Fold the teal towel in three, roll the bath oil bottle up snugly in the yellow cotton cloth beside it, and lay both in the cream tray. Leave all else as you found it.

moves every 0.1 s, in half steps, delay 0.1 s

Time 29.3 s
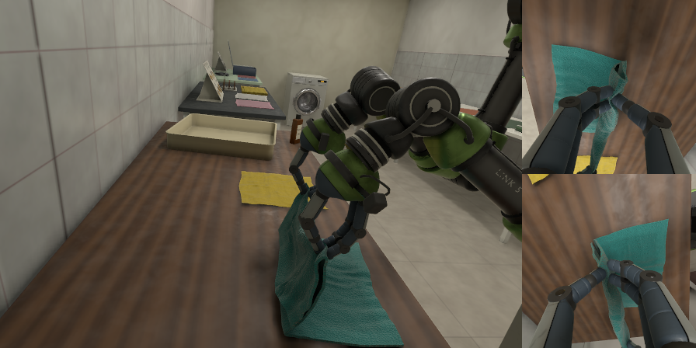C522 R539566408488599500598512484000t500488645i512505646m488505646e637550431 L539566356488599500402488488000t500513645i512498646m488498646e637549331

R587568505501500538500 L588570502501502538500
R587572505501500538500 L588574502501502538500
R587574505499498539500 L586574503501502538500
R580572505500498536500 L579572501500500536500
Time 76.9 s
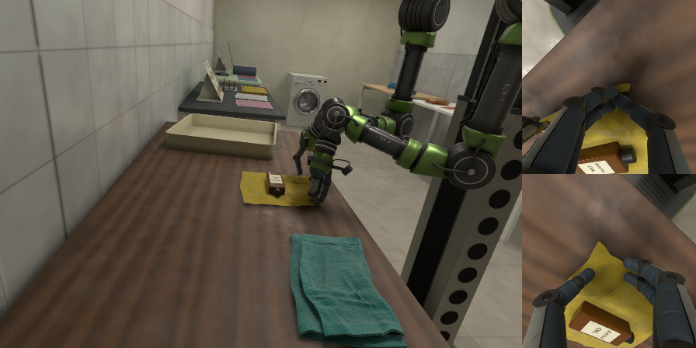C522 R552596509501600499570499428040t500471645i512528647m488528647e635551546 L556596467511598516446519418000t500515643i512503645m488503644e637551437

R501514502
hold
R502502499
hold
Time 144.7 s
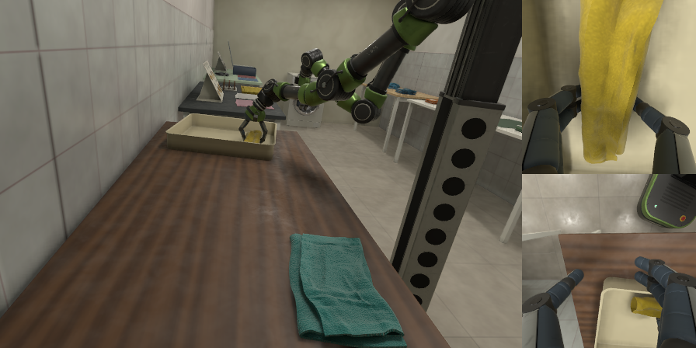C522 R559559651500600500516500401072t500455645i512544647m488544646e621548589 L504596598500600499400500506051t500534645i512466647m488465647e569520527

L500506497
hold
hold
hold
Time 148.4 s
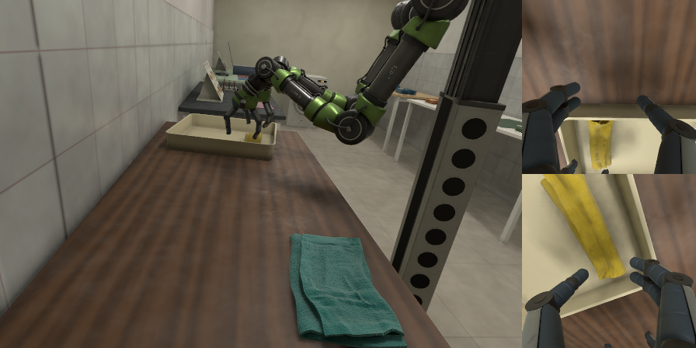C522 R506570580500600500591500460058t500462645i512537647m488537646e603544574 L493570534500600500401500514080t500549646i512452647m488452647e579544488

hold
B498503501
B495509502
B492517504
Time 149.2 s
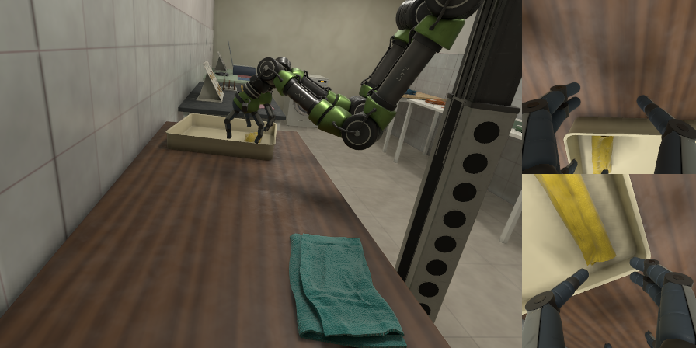C522 R507570561500600500592500462058t500462645i512537647m488537646e605544558 L496570515500600499401500511080t500549646i512452647m488452647e583544471

B478546511
B475551512
B472555514
B471558515
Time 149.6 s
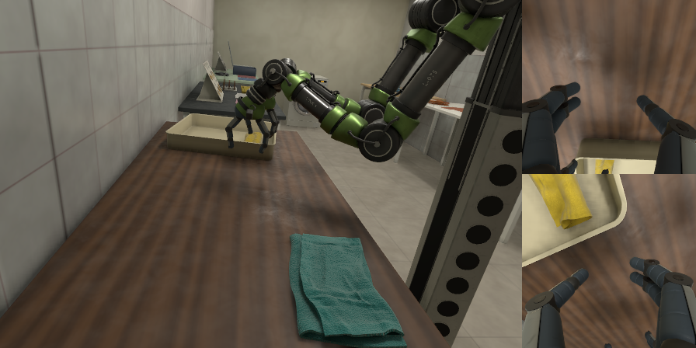C522 R511570528500600500594500466058t500462645i512537647m488537646e608544533 L501570482500600499400500507080t500549646i512452647m488452647e589544445

B470560515
B469563515
B468564516
B467564517
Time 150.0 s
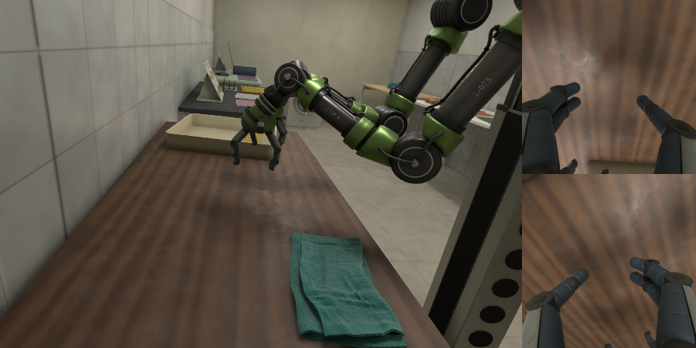C522 R516570492500600500595500470058t500462645i512537647m488537646e613544501 L508570445500600500400500502080t500549646i512452647m488452647e598544413

B467564516
B468563516
B470562515
B471559515
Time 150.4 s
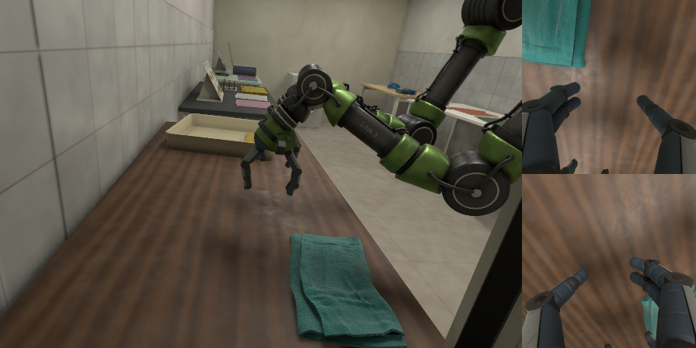C522 R524570456500600500597500475058t500462645i512537647m488537646e619544470 L518570408500600500400500497080t500549646i512452647m488452647e609544381

B472556514
B474552513
B476548512
B478543511
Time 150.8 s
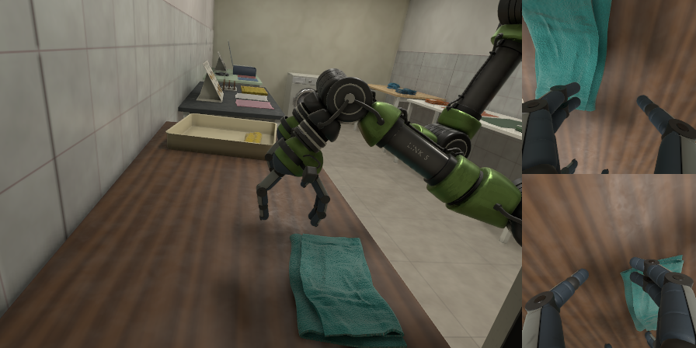C522 R530570430500600500598500478058t500462645i512537647m488537646e626544444 L526570382500600500400500494080t500549646i512452647m488452647e619544354

B481538510
B485532508
B488525506
B490519505
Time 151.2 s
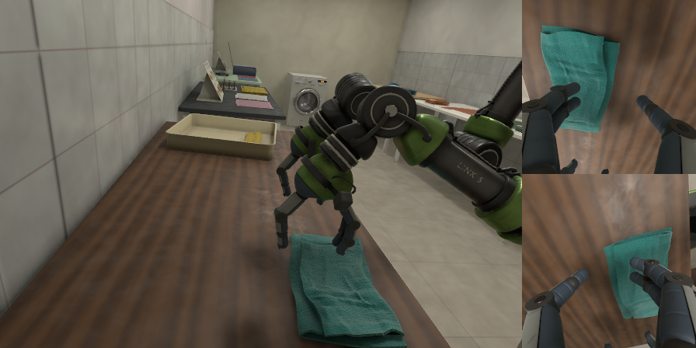C522 R535570410500600500598500481058t500462645i512537647m488537646e631544428 L533570362500600500400500491080t500549646i512452647m488452647e626544338

B494513503
hold
hold
hold
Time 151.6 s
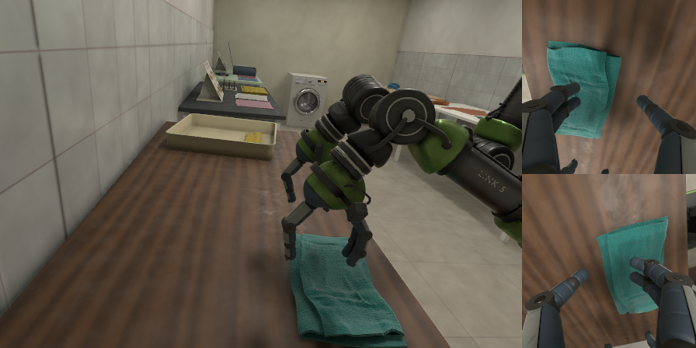C522 R536570407500600500598500481058t500462645i512537647m488537646e632544424 L534570359500600500400500491080t500549646i512452647m488452647e628544334

hold
hold
hold
hold
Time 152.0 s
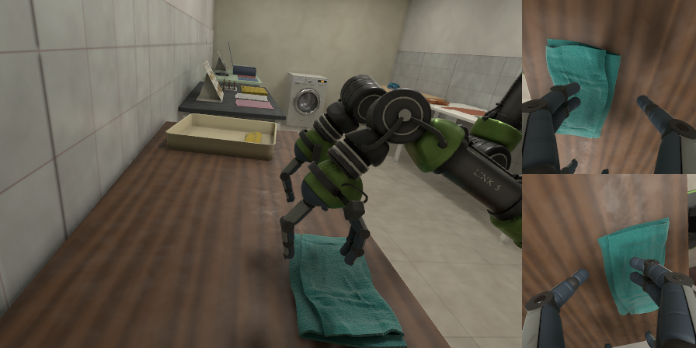C522 R536570407500600500598500481058t500462645i512537647m488537646e632544424 L534570360500600500400500491080t500549646i512452647m488452647e628544334

hold
hold
R502508499 L503508501t500498500i500502500m500502500
R503520497499500498500 L503520501501500497500t500496500i500504500m500504500
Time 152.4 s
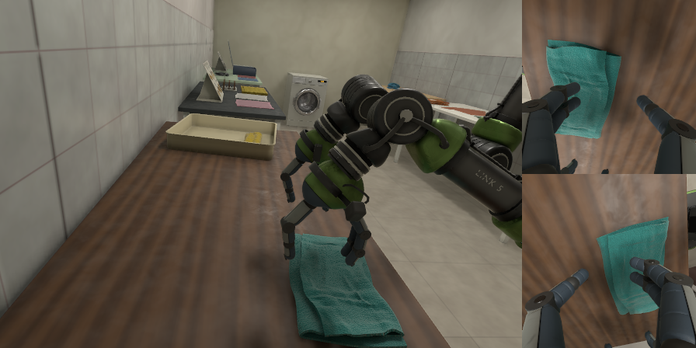C522 R536570407500600500598500481058t500462645i512537647m488537646e632544424 L534571360500600499400500491079t500548646i512452647m488452647e628544334

R506542493499498494500 L504542500499498494500t500496500m500504500
R504560489500496491500 L504560500500498491500t500496500i500504500m500504500
R505576487499496489500 L504576500500496491500t500496500i500505500m500504500
R505582487499496489500 L505582502500496491500t500498500i500502500m500502500
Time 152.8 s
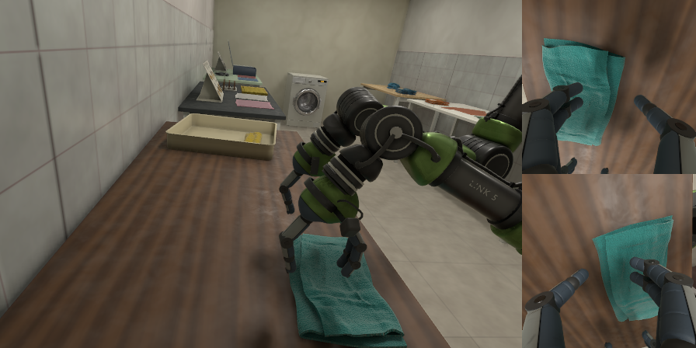C522 R536580406505600500598495483058t500462645i512537647m488537646e632544424 L534580360504600500401504490070t500544646i512457647m488456647e628544334

R505582487500498491500 L505580502500496491500t500489498i500508499m500508499
R504574489499498494500 L505574502500498491500t500497500i500502500m500502500
R503560492500498496500 L504562500t500489498i500509499m500509499
R503548497 L503548501t500504500i500498500m500499500
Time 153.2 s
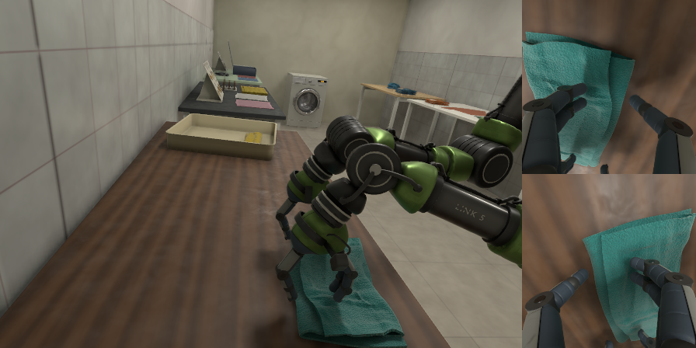C522 R537594404511599500598490484058t500462645i512537647m488537646e632544423 L535594360510599500401510488055t500535645i512463646m488463646e628544334

R504532498 L503532501t500504500m500498500
R502520499 L503518501500500500500
L502508499
hold
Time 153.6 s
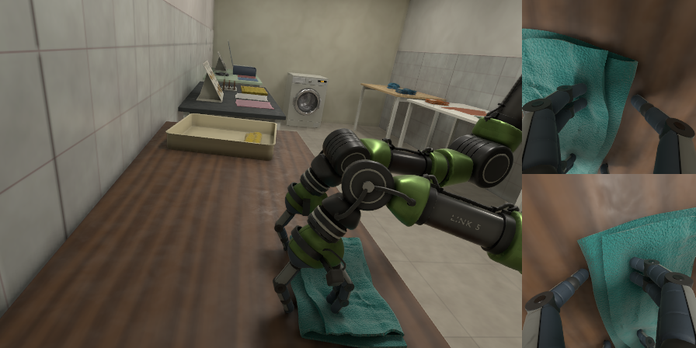C522 R537597404511599500598489485058t500462645i512537646m488537646e632544423 L535597360510599500401510488062t500541645i512461646m488461646e628544334

Rm500500501 Li500498501m500497501
Li500497501
Lm500497501
Rt500501500i500499500 L504504500t500499500i500499500m500499500
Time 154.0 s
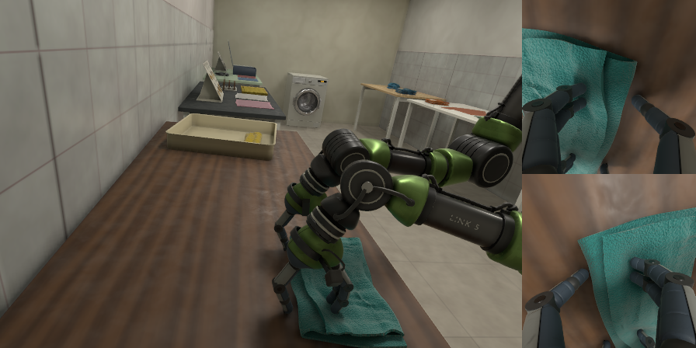C522 R537597404511599500598489485058t500462645i512537646m488537647e631544423 L534597360511599500401510488064t500541645i512460647m488460647e628544334

R504502500t500505500i500495500m500495500 L506504499t500495500i500505500m500505500
R506502499500500500500 L509502500499500498500
R509500500t500505500m500495500 L509502500t500495500i500505500m500505500
R507498501t500505500i500495500m500495500 L509500500t500495500i500505500m500505500
R507498501t500505500i500495500m500495500 L508500499t500495500i500505500m500505500
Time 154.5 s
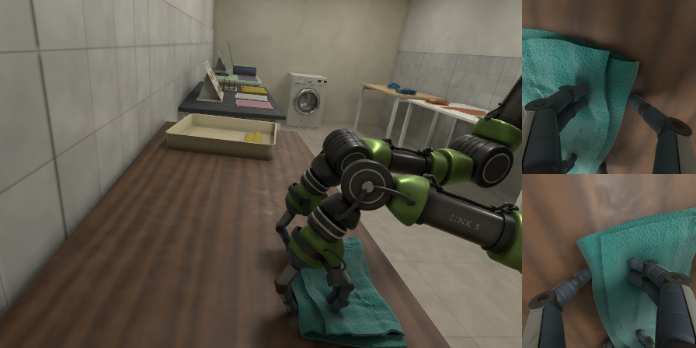C522 R538597403512599500598489485050t500467645i512534646m488534646e632544423 L535597360512599500401512488054t500536645i512464647m488464646e628544334

R507498501i500495500m500495500 L508500499t500495500i500505500
R509500500t500505500i500495500m500495500 L508502499t500496500i500505500m500505500
R509500500i500495500m500495500 L508502499t500496500i500505500
R509500500t500504500i500495500m500495500 L510502498t500496500i500505500m500505500
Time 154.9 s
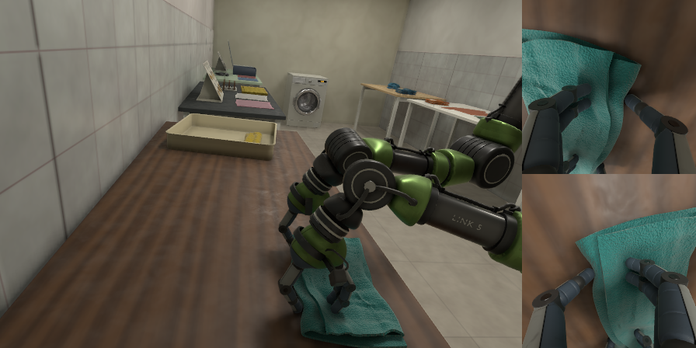C522 R539597403511599500598489485039t500473645i512529646m488529647e633544424 L537597360512599500401512488044t500530645i512469647m488469646e629545334

R507500501t500504500i500495500m500495500 L510502498t500496500i500505500
R507502501t500504500i500495500m500495500 L510502498t500496500i500505500m500504500
R507500501t500504500i500495500m500495500 L508502499t500496500i500505500m500504500
R507500501t500504500i500495500m500495500 L510502498t500496500i500505500m500504500
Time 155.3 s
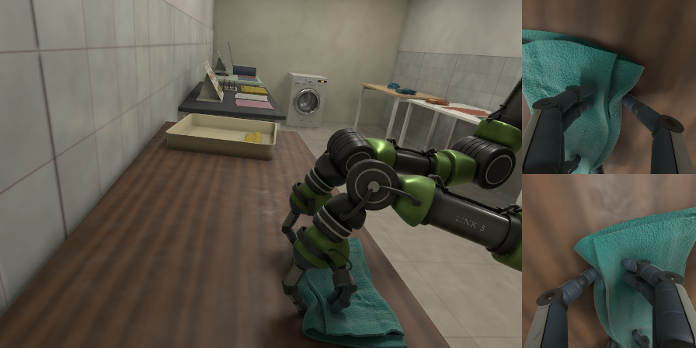C522 R540597403511599500598489485032t500477645i512526647m488525647e634545424 L538597360512599500401511488036t500526645i512473646m488473646e630545333

R507502501t500504500i500495500m500495500 L510502498t500496500i500505500m500504500
R507502501t500504500i500495500m500495500 L510502498t500496500i500505500m500504500
R509502500t500504500i500495500m500495500 L508502499t500495500i500505500m500504501
R509502500t500505500i500495500m500495500 L508502499t500496500i500505500
